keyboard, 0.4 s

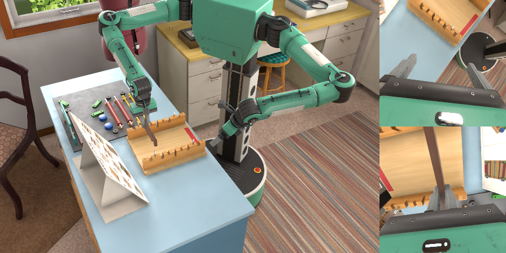R -200 1113 1318, 0 100 0, -91 1 -42, 11. L 130 1030 1153, -43 85 31, 57 -1 82, 110. Base. Camera 1267, 0 65 76, 100 0 0

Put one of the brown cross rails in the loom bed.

R> d28 f37 s16 x11
